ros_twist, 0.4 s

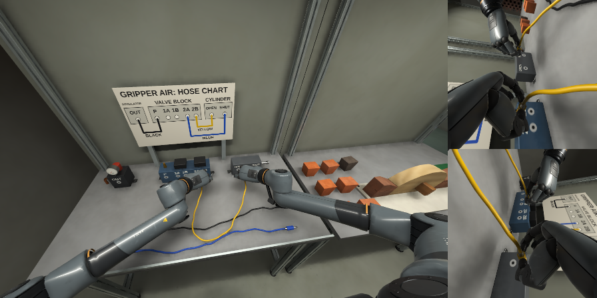R 597 -194 87, 70 -9 -71, 29 94 17, 3, tips 16 32 107, 25 57 110, 6 45 63, -14 43 56. L 602 12 88, 70 3 -71, -23 96 -19, 2, tips 15 -32 107, 25 -57 109, 6 -45 63, -14 -43 56. Base. Camera 135 -15 651, 76 -13 -64, -17 -99 0

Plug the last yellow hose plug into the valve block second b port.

right_twist: {linear: {x: 0.006, y: 0.011, z: 0.004}, angular: {x: 0.00, y: 0.01, z: 0.18}}
right_gripper: {position: 0.000}
right_thumb: {thumb_x: 0.000, thumb_y: 0.000, thumb_z: 0.000}
right_index: {index_x: 0.000, index_y: 0.000, index_z: 0.000}
right_middle: {middle_x: 0.000, middle_y: 0.000, middle_z: 0.000}
right_ring: {ring_x: 0.000, ring_y: 0.000, ring_z: 0.000}
left_twist: {linear: {x: 0.003, y: -0.037, z: 0.005}, angular: {x: 0.01, y: 0.01, z: -0.17}}
left_gripper: {position: 0.000}
left_thumb: {thumb_x: -0.002, thumb_y: 0.017, thumb_z: 0.008}
left_index: {index_x: 0.000, index_y: -0.013, index_z: 0.009}
left_middle: {middle_x: 0.000, middle_y: 0.000, middle_z: 0.000}
left_ring: {ring_x: 0.000, ring_y: 0.000, ring_z: 0.000}
cmd_vel: {linear: {x: 0.000, y: 0.000}, angular: {z: 0.000}}
